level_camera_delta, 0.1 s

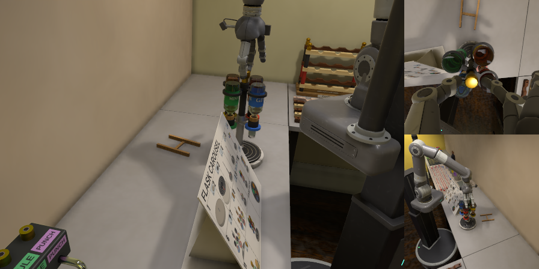R 161 308 1066, 0 100 0, 37 0 93, 42, tips 0 -34 176, 30 124 157, 0 32 178, -30 123 158. Base. Camera 660, 2 47 88, 100 -3 0

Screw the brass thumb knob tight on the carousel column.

R500500500500453500501t500500500i500499500m500500500r500501500 B500500500
